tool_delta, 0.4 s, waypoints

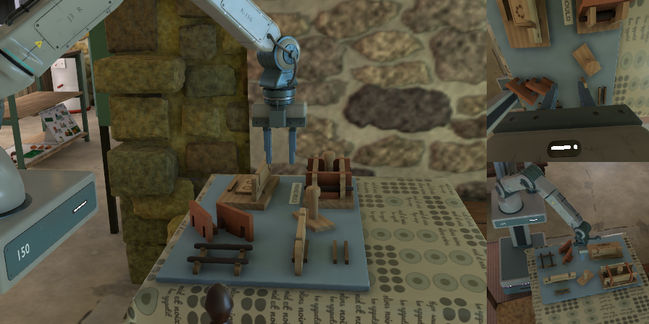R 69 350 1173, 1 100 0, 98 -1 -18, 38. Camera 1249, -1 29 96, 100 3 0

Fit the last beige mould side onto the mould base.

R386545512500499497500
